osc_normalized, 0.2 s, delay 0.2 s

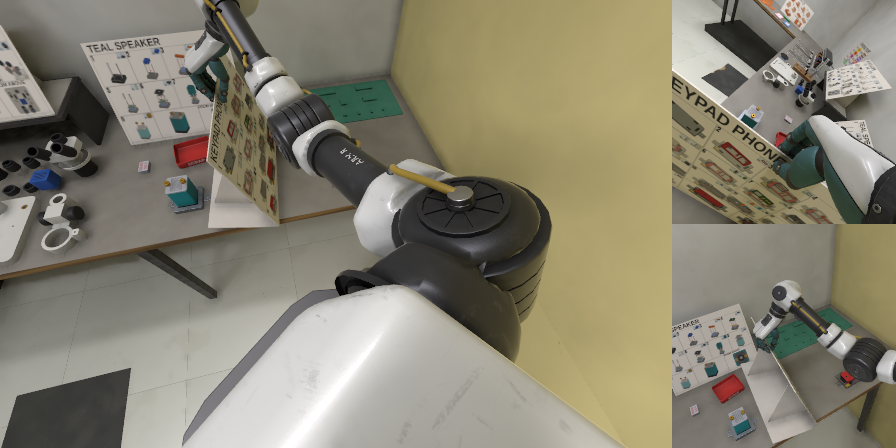R 632 -318 277, 0 -1 -100, 61 79 -1, 0, tips 16 35 124, 22 48 124, 4 47 125, -12 48 121, -27 51 108. Base. Head -50 60. Camera 36 -55 684, 32 -38 -87, -76 -64 0

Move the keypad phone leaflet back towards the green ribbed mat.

[-0.054, -0.064, 0.073, 0.000, 0.000, 0.000, 1.00, 0.000, 0.000, 0.000, 0.000, 0.000, 0.000, 0.000, 0.000, 0.000, 0.000, 0.000, 0.000, 0.000, 0.000, 0.000, 0.000, 0.000, 0.000, 0.000, 0.000]
